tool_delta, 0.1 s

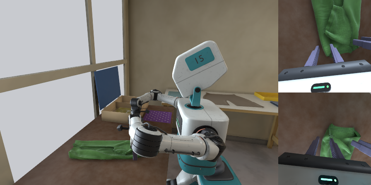R -21 602 937, 1 98 -21, 1 -21 -98, 44. L -21 601 772, 0 98 21, -1 -21 98, 44. Base. Camera 631, 0 27 96, 100 0 0

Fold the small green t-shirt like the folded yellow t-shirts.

R500499508500500500500 L500499508500500500500 B500500500
